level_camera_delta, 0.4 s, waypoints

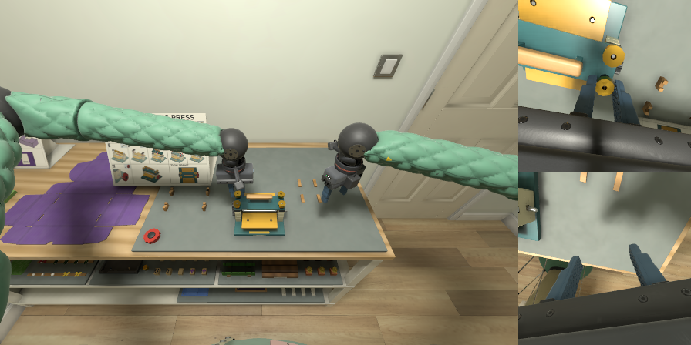R 240 499 400, 0 100 0, 90 0 44, 65. L -74 536 436, 0 100 0, -100 0 -2, 23. Base. Camera 668, 0 71 71, 100 0 0

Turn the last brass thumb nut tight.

R500500500 L500500499500609500487 B500500500
